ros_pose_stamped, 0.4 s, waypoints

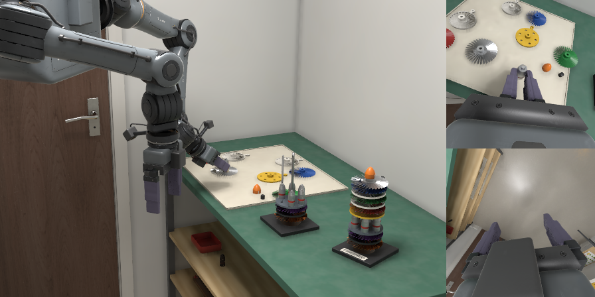R 463 -266 309, 0 0 -100, 0 -100 0, 94. L 298 500 91, 42 65 -64, 84 -54 0, 18. Base. Camera 1070 -1465 893, -35 88 -33, 93 37 0
right_pose: {position: {x: 0.4634, y: -0.2661, z: 0.3089}, orientation: {x: 1.000, y: 0.000, z: 0.000, w: 0.001}}
right_gripper: {position: 0.0940}
left_pose: {position: {x: 0.2977, y: 0.5004, z: 0.0909}, orientation: {x: -0.795, y: -0.433, z: -0.372, w: 0.203}}
left_gripper: {position: 0.0182}
base: {forward: 0.0000, left: 0.0000, turn_left: 0.000}

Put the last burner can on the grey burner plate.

right_pose: {position: {x: 0.4636, y: -0.2661, z: 0.3090}, orientation: {x: 1.000, y: 0.000, z: 0.000, w: 0.000}}
left_pose: {position: {x: 0.4116, y: 0.4081, z: 0.1250}, orientation: {x: -0.814, y: -0.399, z: -0.379, w: 0.186}}
left_gripper: {position: 0.0000}
base: {forward: 0.0001, left: -0.0001, turn_left: 0.000}
